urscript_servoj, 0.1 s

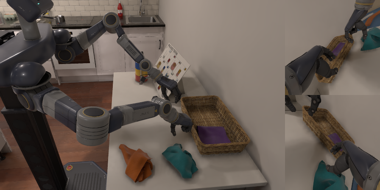R joints 37 90 -106 71 80 -36 23, 659 -172 939, 7 3 -100, 94 34 7, 48, tips 15 15 124, 24 79 125, 7 78 125, -10 41 66, -21 39 59. L joints 13 112 -139 76 165 3 -32, 655 13 992, 28 -19 -94, -76 56 -34, 33, tips 15 -23 124, 24 -71 126, 6 -71 126, -10 -40 66, -22 -39 60. Torso joints 589. Base. Camera 419 -841 1604, 7 83 -55, 100 -8 0
servoj([0.6441, 1.5780, -1.8420, 1.2380, 1.4043, -0.6246, 0.3951]) # right
rq_move(127) # right
set_thumb([0.015, 0.015, 0.124]) # right
set_index([0.024, 0.079, 0.125]) # right
set_middle([0.007, 0.078, 0.125]) # right
set_ring([-0.010, 0.041, 0.066]) # right
set_little([-0.021, 0.039, 0.059]) # right
servoj([0.2349, 1.9612, -2.4293, 1.3248, 2.8733, 0.0566, -0.5632]) # left
rq_move(168) # left
set_thumb([0.015, -0.023, 0.124]) # left
set_index([0.024, -0.071, 0.126]) # left
set_middle([0.006, -0.071, 0.126]) # left
set_ring([-0.010, -0.040, 0.066]) # left
set_little([-0.022, -0.039, 0.060]) # left
set_torso([0.589])
set_base([0.000, 0.000, 0.0000])

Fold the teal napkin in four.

servoj([0.6210, 1.5376, -1.8690, 1.1962, 1.3560, -0.6311, 0.4526]) # right
rq_move(124) # right
set_middle([0.007, 0.079, 0.125]) # right
servoj([0.2353, 1.9621, -2.4290, 1.3256, 2.8735, 0.0563, -0.5630]) # left
rq_move(167) # left
set_middle([0.006, -0.070, 0.125]) # left
set_ring([-0.010, -0.041, 0.066]) # left
set_little([-0.021, -0.039, 0.060]) # left
set_base([0.000, 0.000, 0.0001])
